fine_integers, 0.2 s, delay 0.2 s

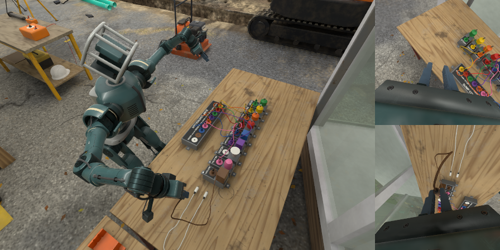R 555 -461 323, 39 32 -86, -91 0 -41, 14. L 408 452 305, 57 24 -79, 40 -92 1, 27. Base. Camera 686 -721 988, -24 63 -74, 95 30 -4
55526,-46066,32325,-19122,17834,-963,1357,40783,45213,30500,-27939,-5886,-9655,2651,0,0,0

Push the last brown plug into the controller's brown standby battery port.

55452,-46202,32324,-19099,17832,-961,0,40728,45120,30571,-27934,-5879,-9665,2651,0,0,0
